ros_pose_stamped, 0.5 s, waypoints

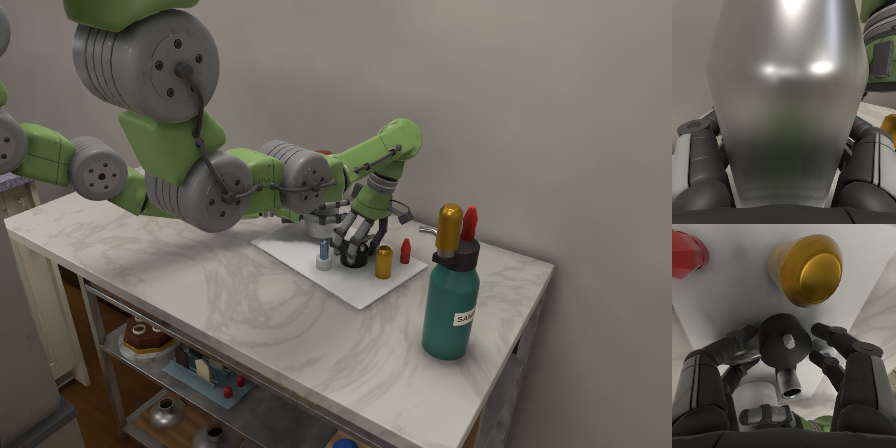R 546 -200 955, -21 21 -95, -97 4 23, 61, tips 18 -38 147, 18 39 147, -18 39 147, -18 -39 147. L 636 -100 1010, 69 -73 0, -73 -69 0, 82, tips 18 51 147, 18 -47 146, -18 -47 146, -18 47 146. Base. Camera -293 -674 1556, 74 46 -49, 54 -84 2
right_pose: {position: {x: 0.5464, y: -0.1996, z: 0.9553}, orientation: {x: 0.675, y: -0.722, z: -0.153, w: 0.005}}
right_gripper: {position: 0.0606}
right_thumb: {thumb_x: 0.0183, thumb_y: -0.0381, thumb_z: 0.1465}
right_index: {index_x: 0.0184, index_y: 0.0385, index_z: 0.1468}
right_middle: {middle_x: -0.0184, middle_y: 0.0385, middle_z: 0.1468}
right_ring: {ring_x: -0.0184, ring_y: -0.0387, ring_z: 0.1466}
left_pose: {position: {x: 0.6357, y: -0.1003, z: 1.0097}, orientation: {x: 0.648, y: -0.278, z: 0.651, w: 0.281}}
left_gripper: {position: 0.0825}
left_thumb: {thumb_x: 0.0184, thumb_y: 0.0511, thumb_z: 0.1466}
left_index: {index_x: 0.0184, index_y: -0.0474, index_z: 0.1464}
left_middle: {middle_x: -0.0184, middle_y: -0.0474, middle_z: 0.1464}
left_ring: {ring_x: -0.0184, ring_y: 0.0474, ring_z: 0.1464}
base: {forward: 0.0000, left: 0.0000, turn_left: 0.000}

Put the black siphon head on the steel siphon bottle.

right_pose: {position: {x: 0.5452, y: -0.1994, z: 0.9531}, orientation: {x: 0.675, y: -0.722, z: -0.153, w: 0.005}}
right_gripper: {position: 0.0621}
right_thumb: {thumb_x: 0.0184, thumb_y: -0.0395, thumb_z: 0.1468}
right_index: {index_x: 0.0184, index_y: 0.0389, index_z: 0.1468}
right_middle: {middle_x: -0.0184, middle_y: 0.0389, middle_z: 0.1468}
right_ring: {ring_x: -0.0184, ring_y: -0.0386, ring_z: 0.1468}
left_pose: {position: {x: 0.6363, y: -0.1001, z: 1.0088}, orientation: {x: 0.651, y: -0.276, z: 0.652, w: 0.275}}
left_gripper: {position: 0.0665}
left_thumb: {thumb_x: 0.0184, thumb_y: 0.0434, thumb_z: 0.1466}
left_index: {index_x: 0.0184, index_y: -0.0381, index_z: 0.1464}
left_middle: {middle_x: -0.0184, middle_y: -0.0381, middle_z: 0.1464}
left_ring: {ring_x: -0.0184, ring_y: 0.0381, ring_z: 0.1464}
base: {forward: 0.0001, left: 0.0000, turn_left: 0.000}
